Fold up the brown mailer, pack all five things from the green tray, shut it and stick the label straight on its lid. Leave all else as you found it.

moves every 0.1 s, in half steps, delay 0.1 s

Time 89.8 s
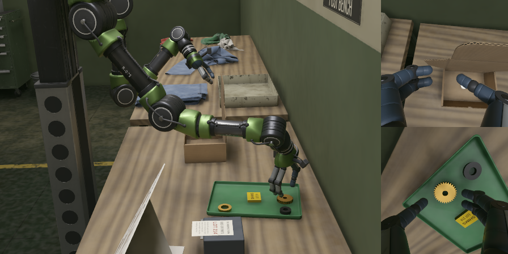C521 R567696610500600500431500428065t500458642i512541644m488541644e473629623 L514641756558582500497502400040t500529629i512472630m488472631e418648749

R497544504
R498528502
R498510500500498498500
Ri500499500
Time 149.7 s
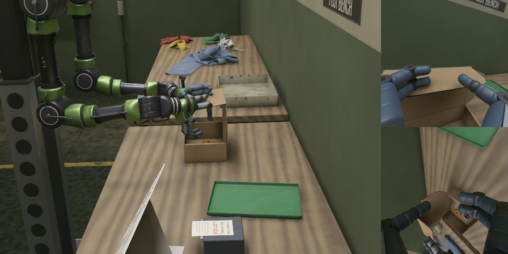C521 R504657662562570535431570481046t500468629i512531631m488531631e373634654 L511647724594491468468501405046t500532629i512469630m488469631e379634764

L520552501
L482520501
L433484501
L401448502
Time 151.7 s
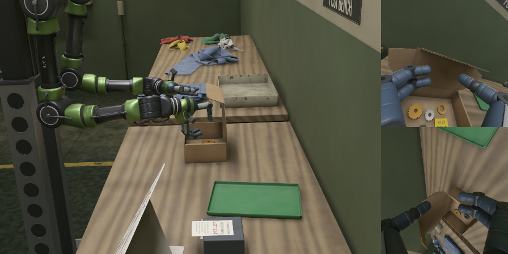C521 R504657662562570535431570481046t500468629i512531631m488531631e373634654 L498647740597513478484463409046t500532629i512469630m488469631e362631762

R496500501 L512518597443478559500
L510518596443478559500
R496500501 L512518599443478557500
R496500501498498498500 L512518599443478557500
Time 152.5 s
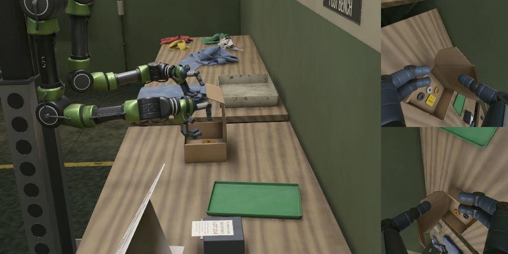C521 R504658663562570535432570480046t500468629i512531631m488531631e372633654 L502654771577558475542423451046t500532629i512469630m488469631e372633758

R537500507 L551520582450480551500
R571500512 L583516556462484541500
R603502517 L610512524476490527500
R623504518 L626506498
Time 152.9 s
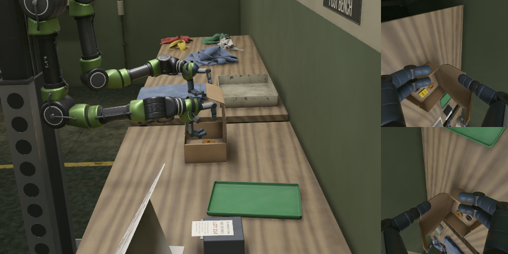C521 R510658664562570536431570481046t500468629i512531631m488531631e377634653 L511658784563569464566428477046t500532629i512469630m488469631e387634765

R633502519 L632504482
R618502535 L617500460
R590498565 L589500428
R545500579 L544500415
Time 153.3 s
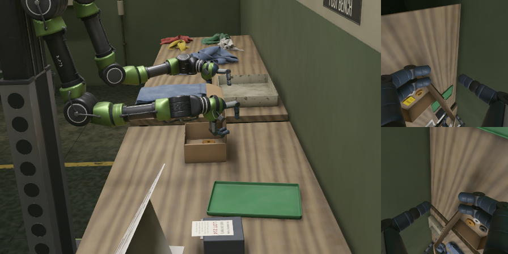C521 R531659668561570536431570481046t500468629i512531631m488531631e396632651 L532659781561570463569430480046t500532629i512469630m488469631e404631772

R496500568 L496500429
R459502545 L458502454
R441502530 L440500469
R439502530500494498500 L438502469500506500500
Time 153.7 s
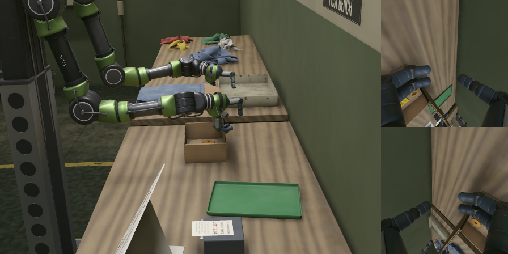C521 R532659678562571535431570480046t500468629i512531631m488532630e400631653 L532659771561570464568430480046t500532629i512469630m488469630e404631769

R446502541502486500500 L445502458498514500500m500501500
R457504548502476500500 L459502450498524500500
R472502557502470500500 L470504443498532500500
R483502560502464500500 L480502439498536500500
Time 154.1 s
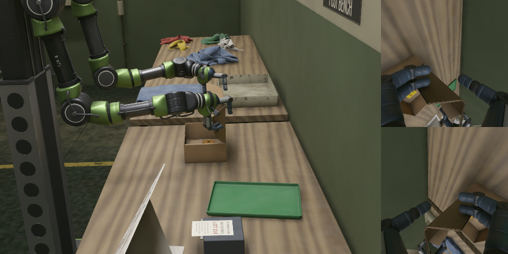C521 R523660684558570540433570474046t500468629i512531631m488532630e393632654 L524660765558570459566430474047t500532629i512469630m488468630e398633767

R491500563500460500500m500498501 L489500436498540500500m500502500
R490500557500462500500 L488500442500538500500m500502501
R481502546500468500500 L480502453500530500500
R465506531502476500500 L464506467500524500500
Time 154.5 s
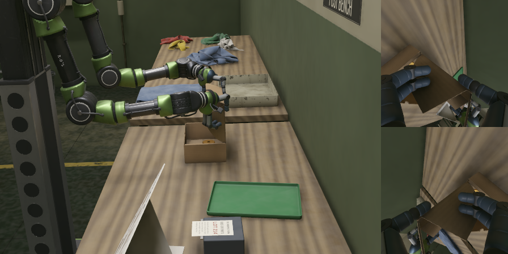C521 R522660694549571551440570461046t500468629i512531631m488532631e397632654 L522660755548570447559430460047t500532629i512469630m488468631e401632768

R451512519502482500500 L450512481498518500500m500503500
R440516510502482500500 L441516490498518500500
R439522505500480500500 L438522495498520500500
R441528502500480500500m500498499 L440530497500520500500
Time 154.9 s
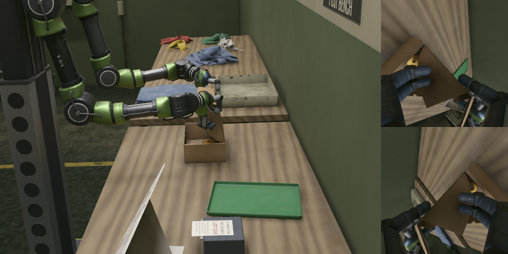C521 R514662698542571557445570454046t500468629i512531631m488531631e395632654 L514662751541570442555430454046t500532629i512469630m488469631e399632768

R445536500500480500500 L445536500500520500500
R450542497497482504500 L449542503503518505500
R452544495493482509500 L453544505509520509500t500499500
R457546492485480518500 L456546508516520518500
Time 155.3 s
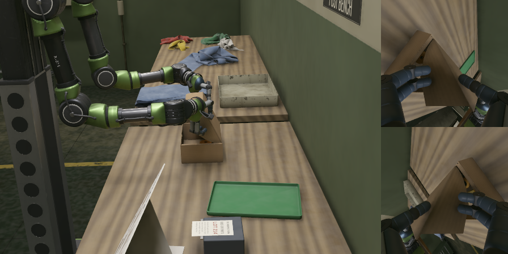C521 R505668698535571561450569448046t500468629i512531631m488530630e391633653 L506668752534571438550431448046t500533630i512469630m488470631e396633767

R459546490480478525500 L460546510521522523500m500499500
R468530467480480525500m500500501 L468538510521520523500
R481502433m500501500 L481524507
R479468406 L489510505509506509500t500498500
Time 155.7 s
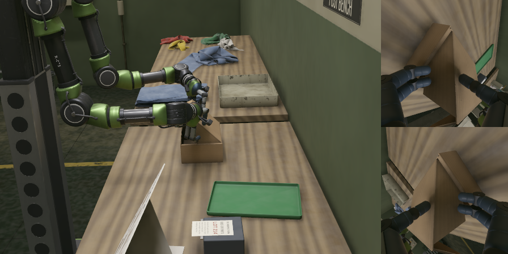C521 R499675695519580556449557436046t500467629i512531631m488530631e393632653 L499675753519580443550442436047t500533630i512469630m488469631e398633768

R465440402m500501500 L496504501
R445422415
R433416430 L496500499500500500500t500497499
R441426447 Lt500497499
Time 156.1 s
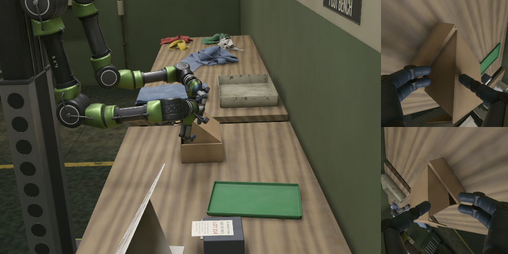C521 R493666680517581555448555435046t500468629i512531631m488531631e390633651 L499676753516582445551445433047t500533630i512469630m488469631e399632768

R458450466
R478472483 Lt500496499
hold
hold
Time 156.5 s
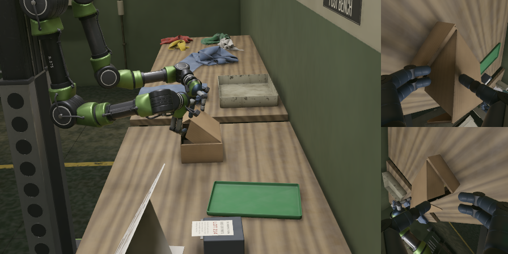C521 R487658674517582555448555434046t500468629i512531631m488531631e385633651 L499676753516582444551445434047t500533630i512469630m488469631e399632768

L498500500
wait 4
Rt500494506i500505505m500505505
Rt500481514i500518513m500519513 Lt500496500
Rt500467516i500533516m500533516
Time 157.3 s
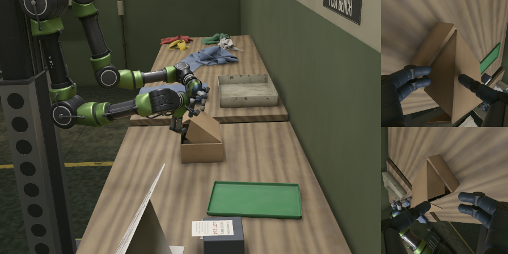C521 R487658674517582555448555434048t500467631i512532632m488532632e385633651 L499676753516582444551445434046t500533629i512469630m488469631e399632768

Rt500467510i500535510m500536510
Rt500479504
Ri500511499 Lt500497499
Rt500495500m500503500
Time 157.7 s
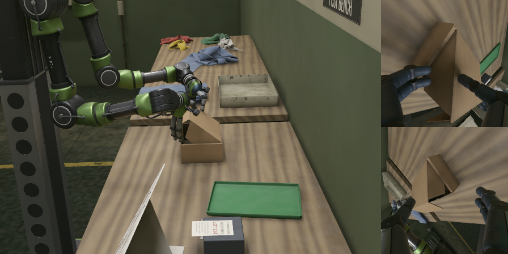C521 R487658674517582555448555434123t500430646i512571647m488571647e385633651 L499676753516582444551445434045t500532630i512469630m488469631e399632768

Rt500496499
R495500503496496497500t500502499i500496500m500495500
R482500512486478486500t500511499i500488500m500488500
R468500524471458474500i500488500m500489500 L496502499
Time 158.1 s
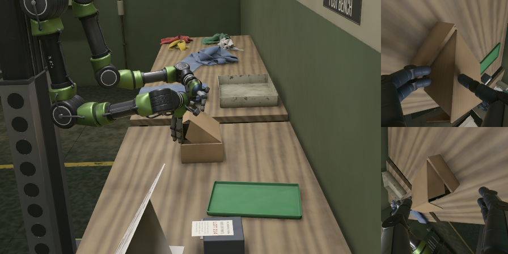C521 R487658674517582555449555433126t500428646i512571647m488571647e385633651 L499676753516582444551445434045t500532630i512469630m488469631e399632768

R457498534463440462500t500511500i500489500m500489500 L494502501
R452498538457434460500t500511500i500489500m500489500 Lt500498499
R450500537458432458500t500512500i500489500m500489500 L494502501
R450500537456432457500t500511500i500489500m500489500 L494502499
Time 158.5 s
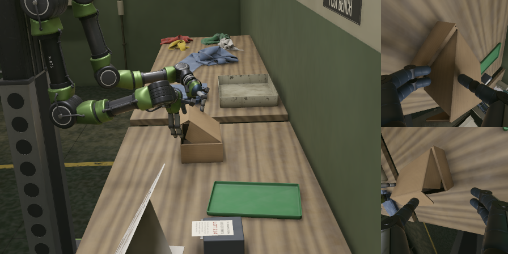C521 R481658679519589542484545412096t500443646i512556647m488556647e384633652 L498676753516582444551445434045t500532629i512469630m488469631e399632768

R450500537458430458500t500511500i500489500m500489500 L492502499
R450500537456430457500t500502500i500498500m500499500
R450500537458430458500t500510500i500492500m500493500 L494502501
R450500537458432458500t500504500i500496500m500496500 L494502501
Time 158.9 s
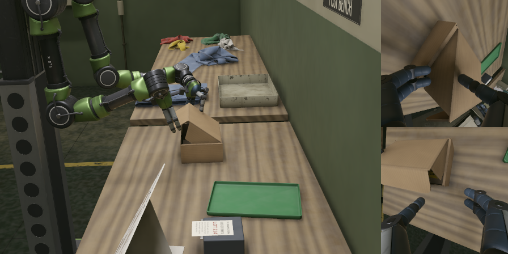C521 R473658684527592528529521406077t500452646i512546647m488547647e380634653 L498677753516582444551445434045t500532629i512469630m488469631e399633768

R448500537457432460500t500509499i500493499m500493499
R448502537455432459500t500500499i500499500m500498500 L492502499t500498500
R449502535455432459500t500499500
R449502535456432457500 L494500499
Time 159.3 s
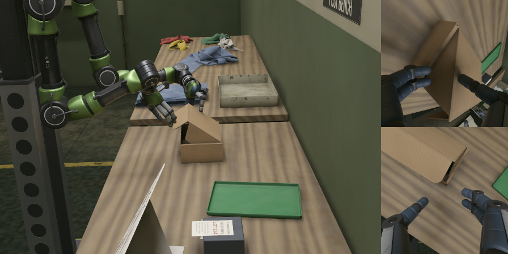C521 R465659690540590519563488423065t500459645i512541646m488541647e374634653 L497677754516582444551445434046t500532629i512469630m488469631e398633768

R449502535458432458500 L494500499
R449502535458432458500 L494502499t500499500
R449502533458432458500 L494502499
R449502533456432457500 L494502499
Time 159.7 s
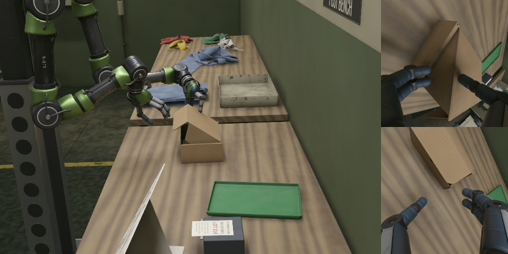C521 R458659696555582516579455459068t500457646i512542647m488542647e366633649 L496677754516582444551445434046t500532629i512469630m488469631e398633768

R451504535456432457500 L492502499
R454506542457432460500
R468516568463440464500 L494502499
R488526601470452471500
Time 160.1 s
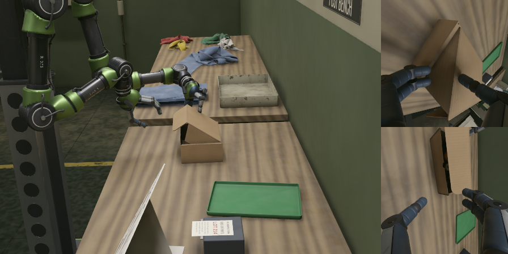C521 R450660702567572520573432503068t500457646i512542647m488542647e361631641 L496678754516581444551445434046t500532630i512469630m488469631e397633768

R511536633480470481500
R527542649
R538546657
R543548652
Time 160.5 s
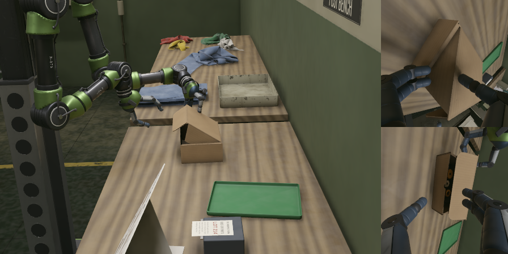C521 R452666723570567524563426523068t500457646i512542647m488542647e371633645 L496678754516581444551445434046t500532630i512469630m488469631e397633768

R548548620 L496500499
R553546584
R556546548 Lt500498499
R557544526
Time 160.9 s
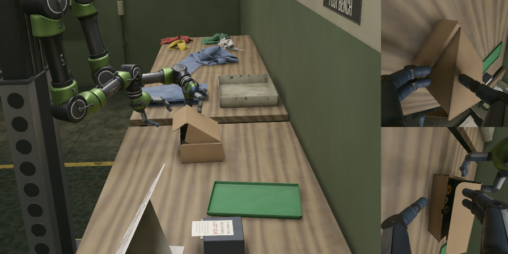C521 R460674743571567524563426523068t500457646i512542647m488542647e383633661 L495678754516581444551445434047t500533630i512469630m488469631e397633768

R551542511
R546538503
R545532498
R545526498m500501500 L498500500502502500500
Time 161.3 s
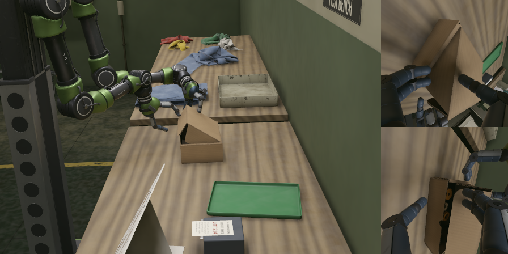C521 R469681745570567524563426523067t500457646i512542647m488541647e388632667 L495678754516582444551445434046t500532629i512469630m488469631e397633768

R533528499 L496504501510510501500t500498500
R516532498 L491512505520518505500
R500534498 L487518506527524506500
R490532499m500502500 L485520506529526506500
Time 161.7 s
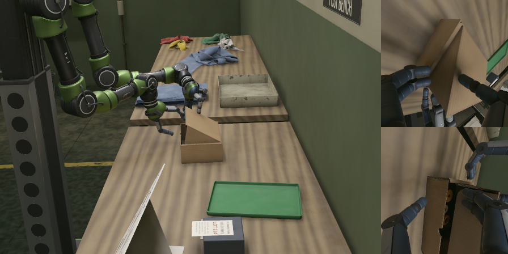C521 R474685745570567524563426523067t500457646i512542647m488540647e391631669 L495679754512585448547450428046t500533629i512469630m488469631e398633768

R490524499m500504500 L487516504523520505500
R492514499 L490512503514514504500
Rm500506500
Rm500507500 L494504499504504501500t500496499
